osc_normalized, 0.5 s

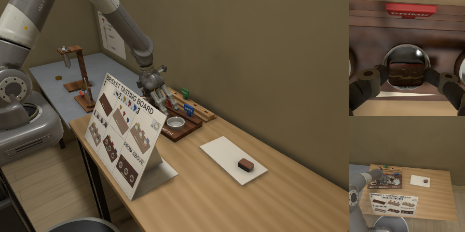R 602 44 82, 17 -3 -98, 4 -100 3, 46, tips 0 -36 176, 30 107 171, 0 33 178, -30 111 168. Base. Camera 34 -770 651, 54 65 -54, 76 -65 -1

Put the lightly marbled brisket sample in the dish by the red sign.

[0.000, -0.001, -0.014, 0.005, 0.000, 0.006, 0.59, 0.000, 0.000, 0.000, 0.000, 0.000, 0.000, 0.000, 0.000, 0.000, 0.000, 0.000, 0.000, 0.000, 0.000, 0.000]
